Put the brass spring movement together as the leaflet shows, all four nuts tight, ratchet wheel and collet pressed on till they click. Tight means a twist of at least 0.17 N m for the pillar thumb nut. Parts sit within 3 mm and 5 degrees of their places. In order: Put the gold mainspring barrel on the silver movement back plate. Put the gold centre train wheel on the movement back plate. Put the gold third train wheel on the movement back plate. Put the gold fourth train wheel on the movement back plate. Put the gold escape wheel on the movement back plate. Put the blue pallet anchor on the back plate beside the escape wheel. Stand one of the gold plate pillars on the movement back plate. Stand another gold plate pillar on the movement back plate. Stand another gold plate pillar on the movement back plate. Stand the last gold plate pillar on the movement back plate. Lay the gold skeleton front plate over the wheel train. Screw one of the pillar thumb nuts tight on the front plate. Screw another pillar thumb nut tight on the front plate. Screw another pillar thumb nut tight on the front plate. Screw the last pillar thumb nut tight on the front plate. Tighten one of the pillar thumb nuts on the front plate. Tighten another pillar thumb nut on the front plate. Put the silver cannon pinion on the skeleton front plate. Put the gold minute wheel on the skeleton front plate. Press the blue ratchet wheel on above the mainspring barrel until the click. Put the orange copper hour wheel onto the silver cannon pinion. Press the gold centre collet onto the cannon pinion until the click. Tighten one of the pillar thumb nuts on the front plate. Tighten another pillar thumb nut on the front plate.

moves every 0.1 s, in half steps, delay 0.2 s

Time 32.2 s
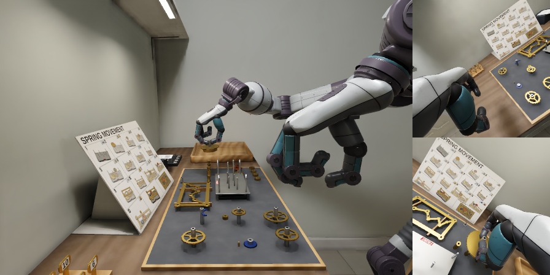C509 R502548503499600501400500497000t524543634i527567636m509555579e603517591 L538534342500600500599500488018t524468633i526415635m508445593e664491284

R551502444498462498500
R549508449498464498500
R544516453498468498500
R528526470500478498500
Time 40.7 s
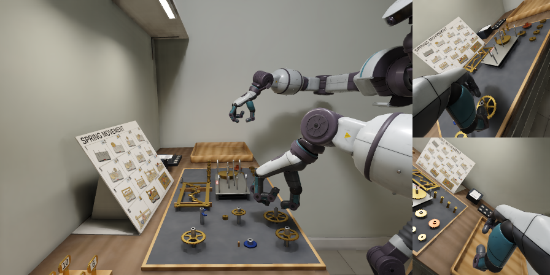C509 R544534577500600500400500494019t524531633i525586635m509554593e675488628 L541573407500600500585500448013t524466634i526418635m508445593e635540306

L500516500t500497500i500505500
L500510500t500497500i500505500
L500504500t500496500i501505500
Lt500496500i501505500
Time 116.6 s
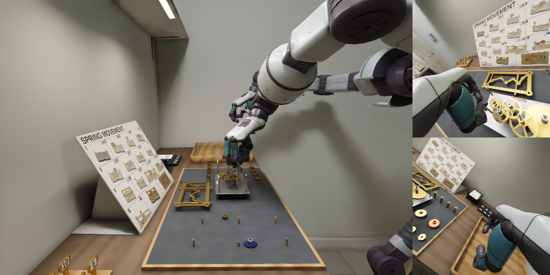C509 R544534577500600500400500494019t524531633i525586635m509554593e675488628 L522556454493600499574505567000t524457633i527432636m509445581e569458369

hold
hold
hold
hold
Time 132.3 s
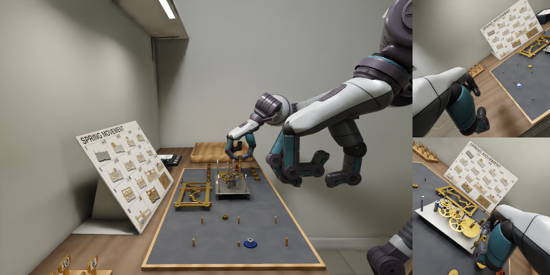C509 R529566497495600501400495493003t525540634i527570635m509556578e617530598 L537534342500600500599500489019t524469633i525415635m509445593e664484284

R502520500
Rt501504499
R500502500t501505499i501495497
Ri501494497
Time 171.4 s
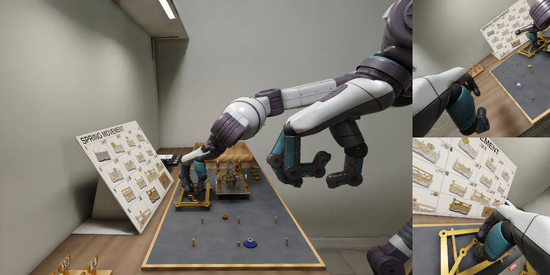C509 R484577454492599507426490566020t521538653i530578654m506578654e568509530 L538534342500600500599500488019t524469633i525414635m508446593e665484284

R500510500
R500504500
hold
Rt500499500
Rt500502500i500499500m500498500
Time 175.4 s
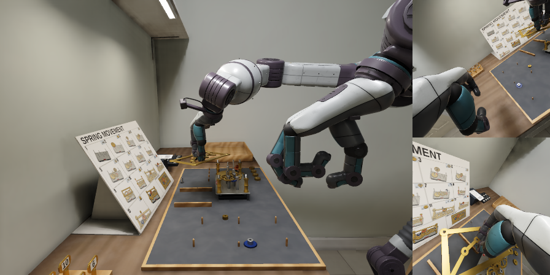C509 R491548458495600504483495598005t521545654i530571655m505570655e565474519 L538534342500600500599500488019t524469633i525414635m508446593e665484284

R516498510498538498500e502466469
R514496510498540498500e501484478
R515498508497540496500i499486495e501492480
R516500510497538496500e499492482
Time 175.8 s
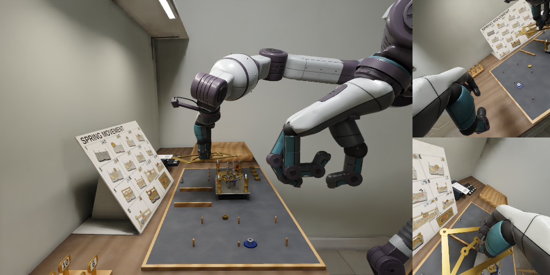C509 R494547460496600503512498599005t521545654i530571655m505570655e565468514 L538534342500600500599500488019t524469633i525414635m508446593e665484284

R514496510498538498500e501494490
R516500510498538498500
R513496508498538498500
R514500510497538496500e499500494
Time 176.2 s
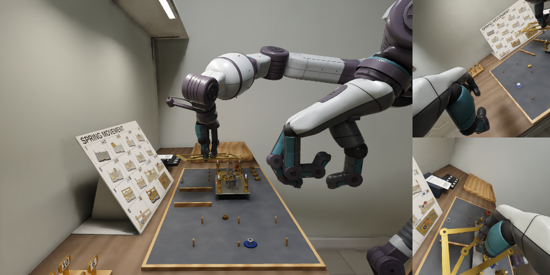C509 R497547462498600502540499592005t521545654i529571655m505570655e566467512 L537534342500600500599500488019t524469633i525414635m508446593e665484284

R514500510499538496500e501494492
R515496508500538498500e500500502
R515496508498538498500e497510510
R516500510497538496500e498514514
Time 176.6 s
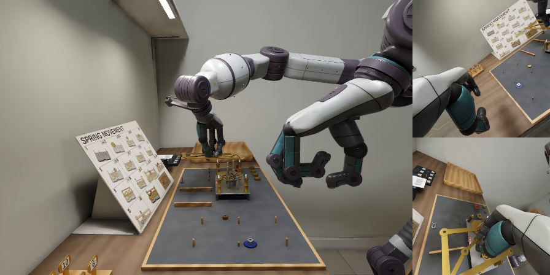C509 R500547464499600501564500577005t521545654i529571655m505570655e565468512 L537534342500600500599500488019t524469633i525414635m508446593e665484284

R514498510497538496500
R514500510497538496500
R514496510497538496500
R516498510499538496500
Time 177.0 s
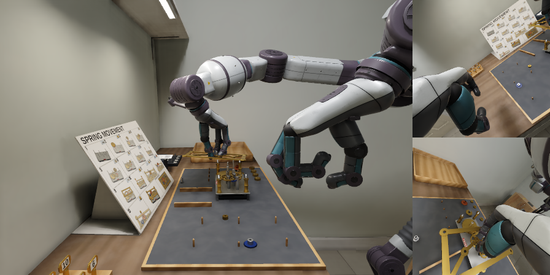C509 R504548466501600499583500555005t521545654i529571655m505570655e565470516 L538534342500600500599500488019t524469633i525414635m508446593e665484284

R516498510499540496500
R516498510497538496500
R516498510497538496500
R516498510499538496500
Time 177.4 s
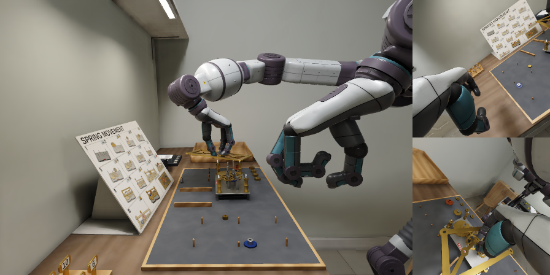C509 R507547467503600498596498529005t521545654i529571655m505570655e566473522 L538534342500600500599500488019t524469633i525414635m508446593e665484284

R513498508499538496500
R513498508497538496500e508496541
R516498510497538496500e511496549
R516496510499538496500
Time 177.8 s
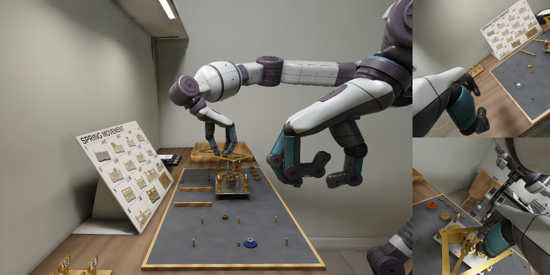C509 R510548469504600497600496500005t521545654i529571655m505570655e567473530 L538534342500600500599500488019t524469633i525414635m508446593e665484284

R516498510499538496500
R516498510499538496500
R514498510499538496500
R514498510497540496500
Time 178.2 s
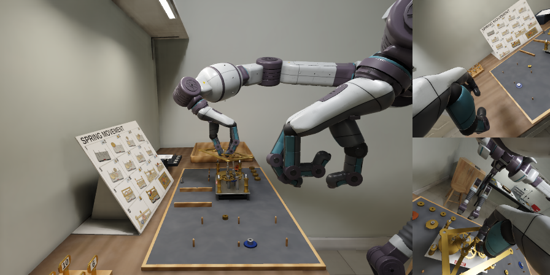C509 R514548471506600496596493472005t521545654i529571655m505570655e569473541 L538534342500600500599500488019t524469633i525414635m508446593e665484284

R516498510497538496500
R516498512499536496500
R514500510499534496500
R511512507500528498500 L500500500
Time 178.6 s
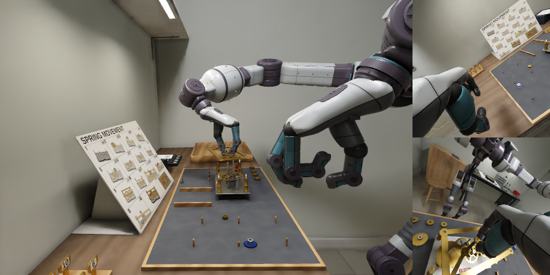C509 R517547473507600495584491446005t521545654i529571655m505570655e573473552 L538534342500600500599500488019t524469633i525414635m508446593e665484284

R509524505500520498500
R505526503498510498500
R500520502
R500510500
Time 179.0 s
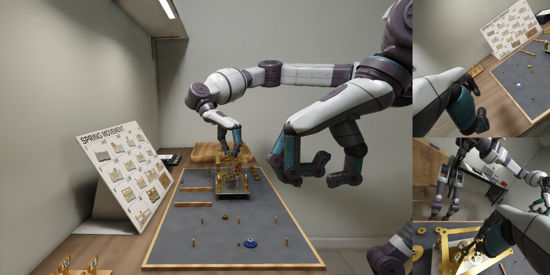C509 R519552474508599494574490434005t521545654i529571655m505569655e575475558 L538534342500600500599500488019t524469633i525414635m508446593e665484284

hold
hold
hold
hold
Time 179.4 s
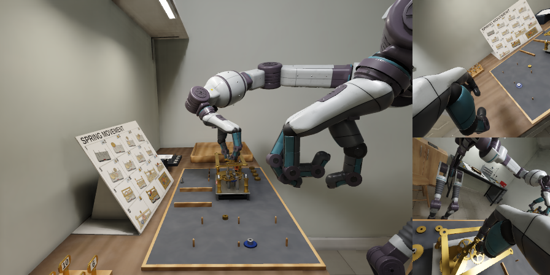C509 R518553474508599493574489434005t521545654i529571655m505570655e575476558 L538534342500600500599500488019t524469633i525414635m508446593e665484284

hold
hold
Rt502520493i500486494
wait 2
R502500498500502502500
R503502495503502504500
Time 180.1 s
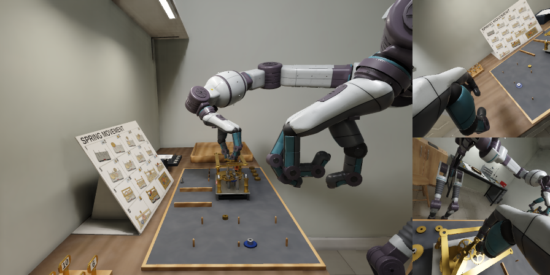C509 R518553474508599493574489434005t521544654i530570654m505569655e575476558 L538534342500600500599500488019t524469633i525414635m508446593e665484284

R505504495503500506500
R505502495
R504504497500500502500
R500506500
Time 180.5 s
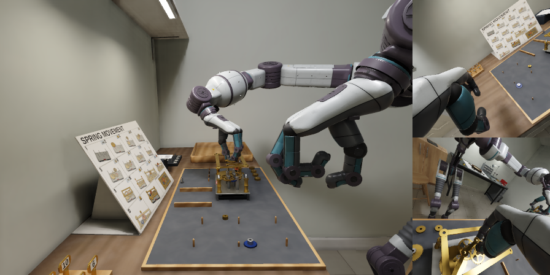C509 R519554474505600495574493433005t521544654i530570654m505569655e576475559 L538534342500600500599500488019t524469633i525414635m508446593e665484284

R498510500
R500512500
R500514500
R500516500
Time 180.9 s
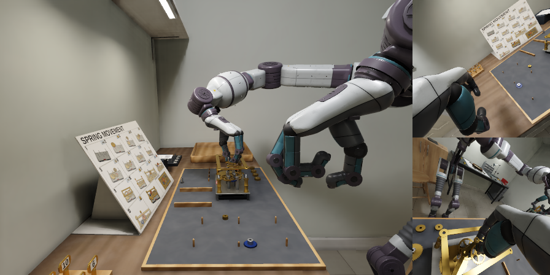C509 R519556474505600495574493433005t521544654i530570654m505569655e576476559 L538534342500600500599500488019t524469633i525414635m508446593e665484284

hold
hold
hold
hold
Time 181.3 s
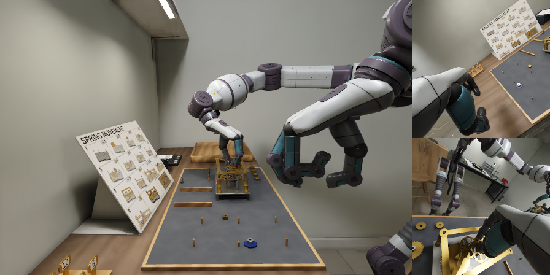C509 R519559474505600495574493433005t521544654i530570654m505569655e575478559 L537534342500600500599500488019t524469633i525414635m508446593e665484284

hold
R500498500500500502500
R502500500501502504500
R502500498501502506500
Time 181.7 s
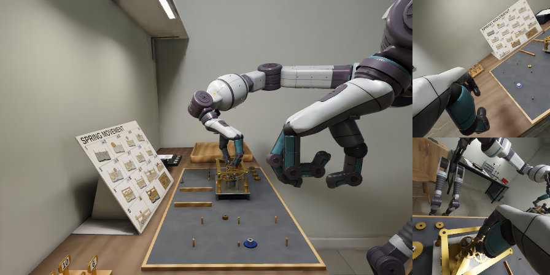C509 R519559474505600495574493433005t521544654i530570654m505569655e576477559 L538534342500600500599500488019t524469633i525414635m508446593e665484284

hold
R500502500
R500506500
R500512500
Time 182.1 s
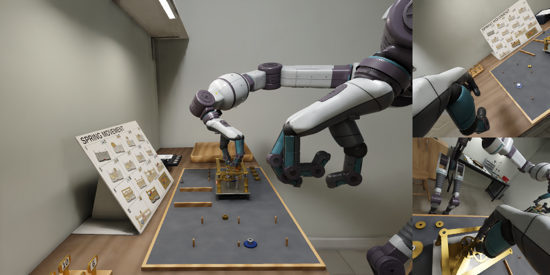C509 R519559473502600495574496432005t521544654i530570654m505569655e576477560 L538534342500600500599500488019t524469633i525414635m508446593e665484284

R500514500
R500516500
R500514500
hold
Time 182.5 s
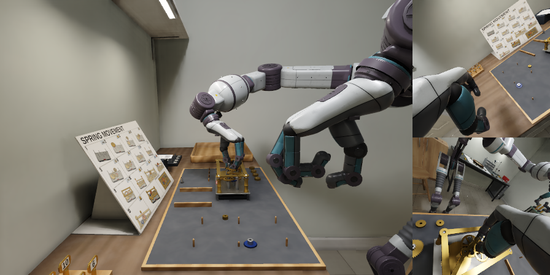C509 R519562474502600495574495432005t521544654i530570654m505569655e576478560 L538534342500600500599500488019t524469633i525414635m508446593e665484284

hold
hold
hold
R500500500t501510497i500493498m500497499
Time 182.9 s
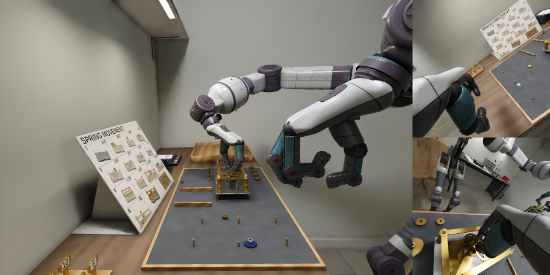C509 R519564474502600495574495432005t521544654i530570654m505569655e576479560 L538534342500600500599500488019t524469633i525414635m508446593e665484284

Rt501500500i500499500m500499500
Rt500499500i500501500m500501500
hold
R500492500t500500499i500501500m500502500
R500482500m500502500
R500474500t500496500i500505500m500506500
R500470500t500495500i500507500m500508499
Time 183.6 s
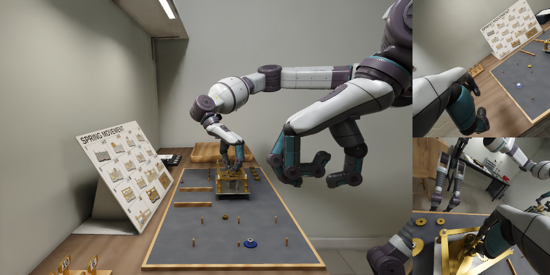C509 R519563474502600495574495433010t521542654i530573655m506571655e576478560 L537534342500600500599500488019t524469633i525414635m508446593e665484284

R500460502t500496500i500505500m500505500
R499452504t501499500i500501500m500502500
R498458502
R498470502
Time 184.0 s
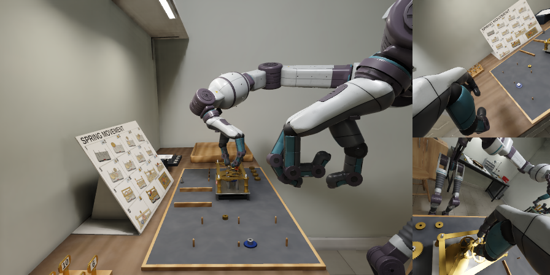C509 R519555474502600495574495433020t521538653i530578655m505578655e577474561 L538534342500600500599500488019t524469633i525414635m508446593e665484284

R500486500t500501500
R500494500
R500500500
hold
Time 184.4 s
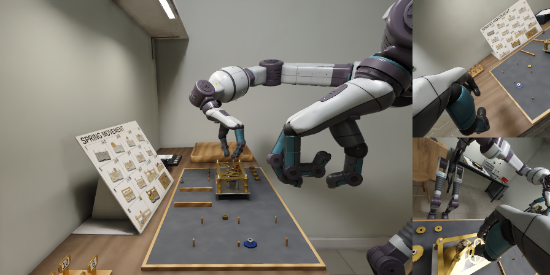C509 R519550474502600495574496432019t521538654i530577655m506578655e577473562 L538534342500600500599500488019t524469633i525414635m508446593e665484284

hold
Rt500495501i500508502m500496497
Rt499479503i497525504m501482482
Rt500463501i495539501m502475460
Rt501457498i494539497m502485451
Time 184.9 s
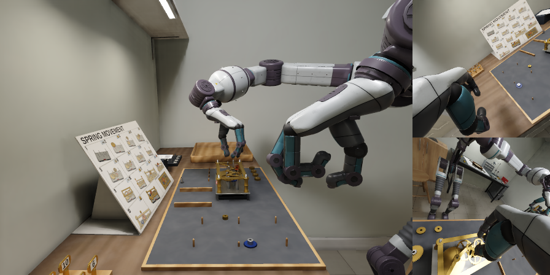C509 R519550474502600495574495432026t521533655i529587657m506571649e577473562 L538534342500600500599500488019t524469633i525414635m508446593e665484284

Rt501466495i495529494m502495459
Rt500481496i496515496
Ri498506498m501500491
hold
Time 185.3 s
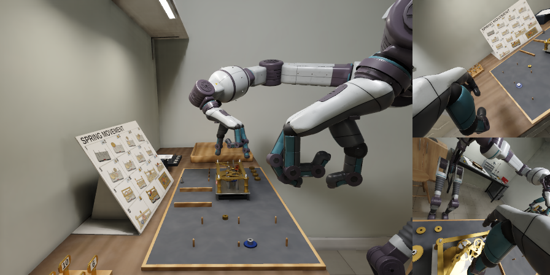C509 R519550474502600495574495432082t522489652i522628653m508555596e577473562 L538534342500600500599500488019t524469633i525414635m508446593e665484284

hold
hold
hold
R500486500t500509502i499497501
R500470500500498500500t500513502i499493501
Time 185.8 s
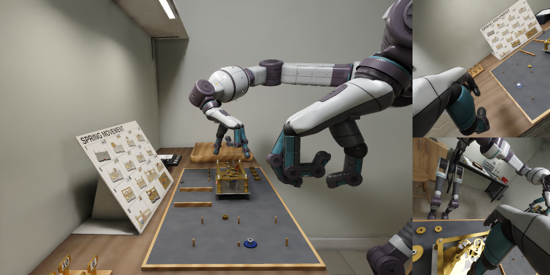C509 R519550474502600495574495432084t521487652i522627654m509555593e577473562 L538534342500600500599500488019t524469633i525414635m508446593e665484284

R503464506500486502500t500515501i500490501
R508472511500474502500t500512500i500490500
R510488513500468502500t500510500i500493499
R508504515500464500500t500509500i500494499
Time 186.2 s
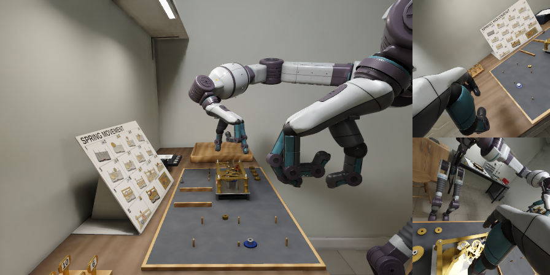C509 R520544475501600495578496438065t521501654i521617656m509555593e577470561 L538534342500600500599500488019t524469633i525414635m508446593e665484284

R508512517500462500500t500509497i500492500
R510512517500462502500t501510489i500490496e492500483
R512510514502462502500t502510484i501489490e494494483
R512510514502462502500t502509483i502490485e491496481
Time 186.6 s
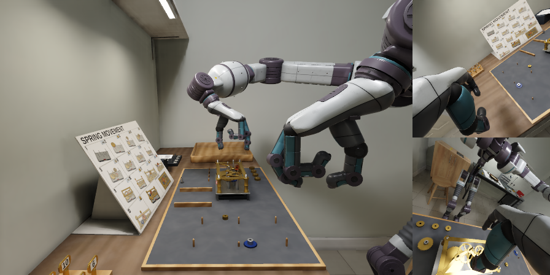C509 R521544478501600495591497458051t521511653i521609655m509555593e576471559 L538534342500600500599500488019t524469633i525414635m508446593e665484284

R512512514502462502500t502506489i503491484e494500487
R508510517500462502500t501507495i503492490e494500489
R510512517502462500500t500503498i499501501e499498492
R510510515502464502500t500506499i500499503m500499497e497496490
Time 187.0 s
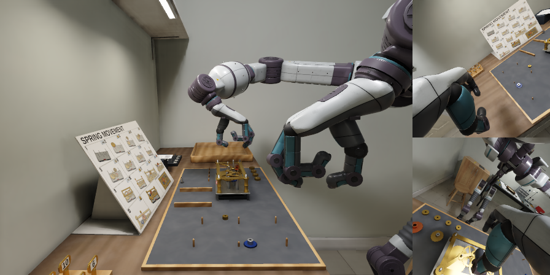C509 R524546482501600495599499489029t524524634i524593637m509555593e575470556 L538534342500600500599500488019t524469633i525414635m508446593e665484284

R510510515502464502500t500499500i500498499m500499500e499494494
R510510515500462502500t500500501i501497496
R510512515500462502500t500501501m500500501
R510510517502462502500t500502500i500498499e501482496
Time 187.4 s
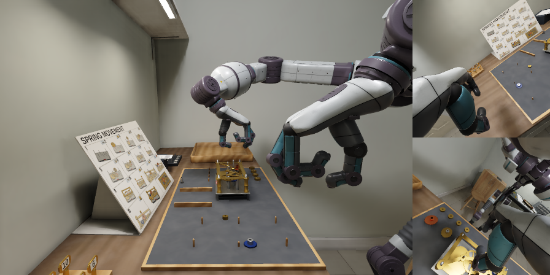C509 R526548485501600496599500516024t524528633i524590637m509554592e575469555 L538534342500600500599500488019t524469633i525414635m508446593e665484284

R510510517502462502500t500502499i500495499e503464492
R510510515502462502500t500505498i501491498m500500497e503470494
R510508515500464502500t500500499i500499500m499500500e502484502
R510508517500464502500t500499501m500500501e503492506
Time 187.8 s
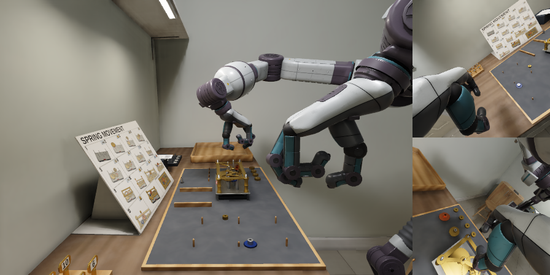C509 R528551489501600496590501544020t524529633i525586635m509554593e575465554 L538534342500600500599500488019t524469633i525414635m508446593e665484284

R511510519500462502500t500498501e505492509
R510512517502462500500e505492507
R510510515502464502500
R510510515500464502500
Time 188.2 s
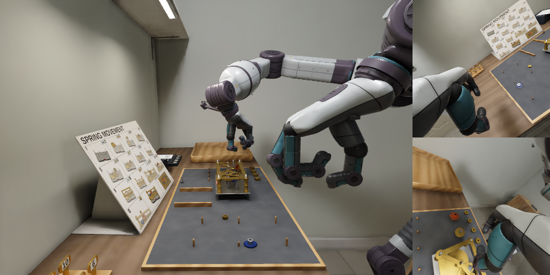C509 R531553493501600496574502567020t524530633i525586635m509554593e576463556 L538534342500600500599500488019t524469633i525414635m508446593e665484284

R512510514500462502500
R510510517500462502500
R510510517500464502500
R510510517500464500500
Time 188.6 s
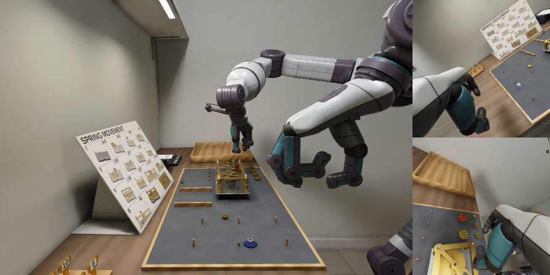C509 R533556496501600497552502585020t524530633i525587635m509554593e578462559 L538534342500600500599500488019t524469633i525414635m508446593e665484284

R510508517500462502500e513486518
R510510517500462502500
R512510514500464502500
R510510515500464502500
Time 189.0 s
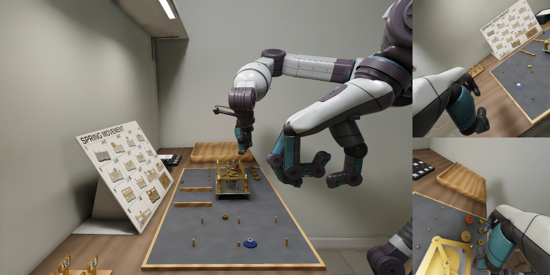C509 R535557499501600497530502596020t524530633i525587635m509554593e580460562 L538534342500600500599500488019t524469633i525414635m508446593e665484284

R508508517500462502500
R510510517500462502500
R512510516500464502500
R512510516500464500500
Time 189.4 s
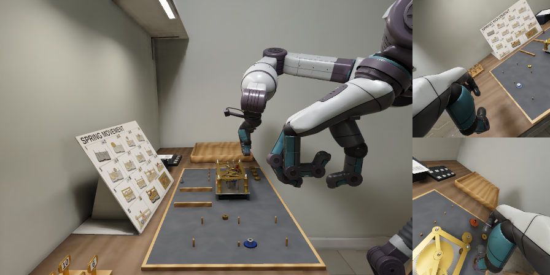C509 R537560503501600498498502600020t524530633i525587635m509554593e584459569 L538534342500600500599500488019t524469633i525414635m508446593e665484284

R510510515500464500500e521508535
R508510517500462502500e523508535
R510512517500462502500
R510510517500462502500
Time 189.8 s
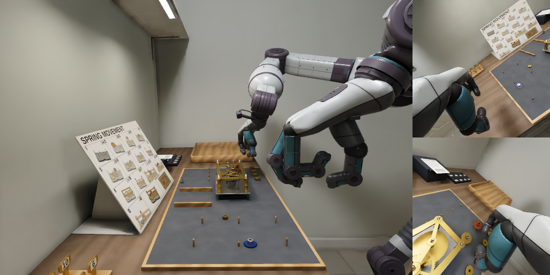C509 R540562506501600499470502596020t524530633i525587635m509554593e589460576 L538534342500600500599500488019t524469633i525414635m508446593e665484284

R512510516498464502500
R510508517498464502500
R510510517500462500500
R510510517500462500500e539520549
